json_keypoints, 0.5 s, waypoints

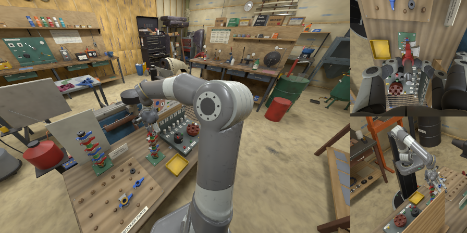R 563 40 259, 3 2 -100, 92 39 4, 28, tips 0 -28 176, 30 118 163, 0 23 178, -30 118 163. Camera 20 121 769, 73 -33 -60, -41 -91 0
{"arm": {"points": [558.6, 38.2, 379.1, 540.7, 30.9, 258.3, 584.7, 49.6, 260.1], "thumb": [0.0, -28.2, 175.8], "index": [30.3, 118.1, 162.7], "middle": [0.0, 23.0, 177.8], "ring": [-30.3, 117.9, 162.9]}}

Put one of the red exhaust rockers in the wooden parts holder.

{"arm": {"points": [558.5, 38.2, 388.4, 547.9, 34.0, 267.9, 577.5, 46.6, 269.1], "thumb": [0.0, -20.0, 173.7], "index": [30.3, 109.0, 169.8], "middle": [0.0, 12.7, 174.2], "ring": [-30.3, 109.7, 168.4]}}
